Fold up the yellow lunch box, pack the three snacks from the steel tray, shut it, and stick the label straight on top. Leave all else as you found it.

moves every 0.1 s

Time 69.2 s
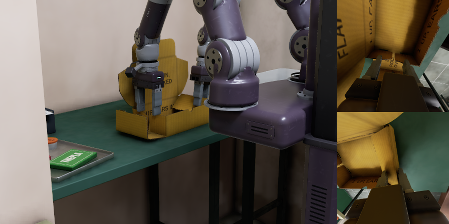C515 R528602641488599489569516570032e565487623 L484599606500600500572500430060e509489568

R502501503508500492490
R503502504508500492476
R504502504507500493500
hold
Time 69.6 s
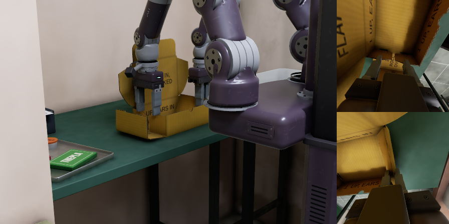C515 R529602642499600500570501571015e562487619 L484599606500600501572500430060e509489568

hold
R502501502500500499494
hold
hold
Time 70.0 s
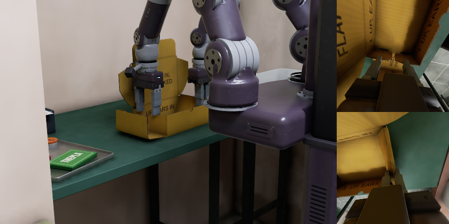C515 R529602642500600501570500571015e562487619 L484599605500600500572500430060e509489568

hold
L500511499
hold
hold
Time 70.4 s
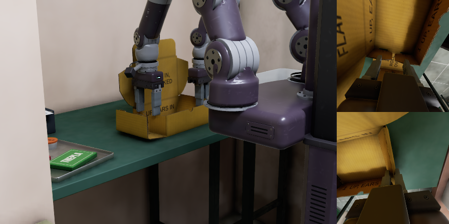C515 R529602642500600501570500571014e562487619 L484599605500600500572500430060e509489568

hold
hold
hold
hold
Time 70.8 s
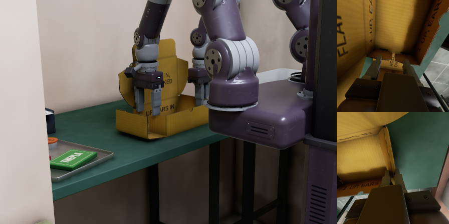C515 R529602642500600501570500571014e562487619 L484599605500600500572500430060e509489568

L502504498499499499505
L504496496499498499510
L504482490499493498500
L502469487499487497505
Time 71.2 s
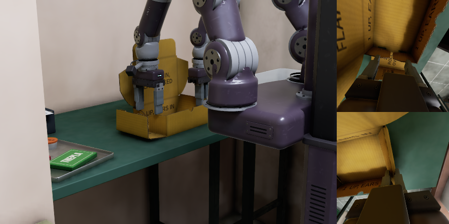C515 R529602642500600501570500571014e562487619 L485596604501600500575499434070e511486565

L500473487500478495500
L498485491500470493504
L497492493500466492500
L496495495500466493504
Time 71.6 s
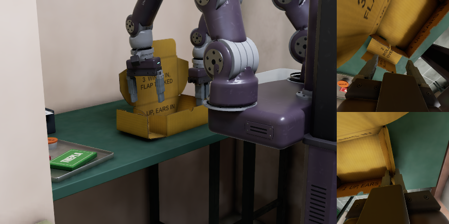C515 R530602642500600501570499571014e562487619 L484588600510599502594491468079e510482559

L496496495500466493500
L497497495500467492503
L496497496500467492500
L495498496500467492507
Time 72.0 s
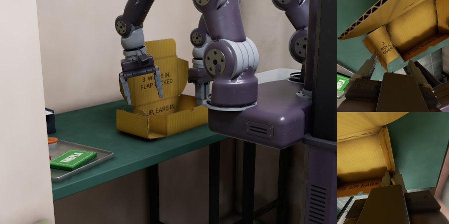C515 R530602642500600501570499571014e562487619 L482586598518598509596480518086e507482557

L495500496500467492500
L495503496501467492500
L494511498502470492500
L493522499503475491500
